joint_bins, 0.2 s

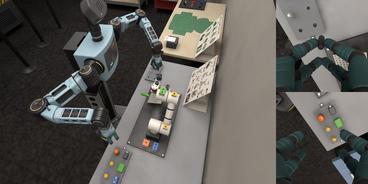R joints 98 131 -94 137 -92 95 -134, 220 -460 1075, 0 0 -100, 76 -64 0, 58, tips 18 -37 131, 19 37 131, -19 37 131, -19 -37 131. L joints 77 68 -103 120 -108 71 27, 380 259 929, 1 0 -100, 87 -49 1, 7, tips 19 10 131, 19 -13 131, -19 -6 130, -19 6 130. Torso joints 805. Base. Camera 486 -736 1896, -17 58 -80, 98 21 -6

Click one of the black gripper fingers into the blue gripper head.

128 128 128 128 128 128 128 133 128 128 128 128 128 128 128 128 128 128 128 128 140 112 140 132 143 147 143 0 128 128 128 128 128 128 128 128 128 128 128 128 128 128 128 128
